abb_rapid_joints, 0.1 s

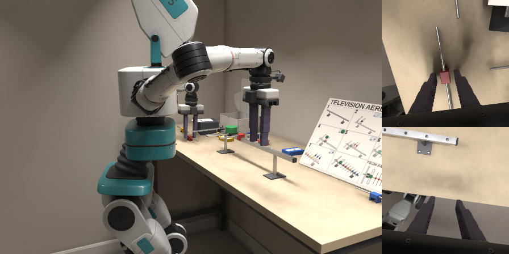R joints 136 60 -124 112 -67 90 25, 400 -299 180, 0 0 -100, 35 -94 0, 46. L joints 105 112 -109 138 85 -93 137, 218 413 27, -5 -2 -100, 94 34 -6, 38. Torso joints 311. Base. Camera 122 -1351 452, 6 98 -21, 100 -6 -1
T_ROB_R: MoveAbsJ [136.3,59.6,-123.5,111.5,-66.7,89.7,24.7], vmax, fine, tool0;
T_ROB_R: g_MoveTo 45.8;
T_ROB_L: MoveAbsJ [104.9,112.2,-109.0,138.0,84.8,-93.0,136.7], vmax, fine, tool0;
T_ROB_L: g_MoveTo 37.8;
Set_torso [311.2];
Set_base [0.0,0.0,0.0];

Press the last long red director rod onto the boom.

T_ROB_L: g_MoveTo 0.0;
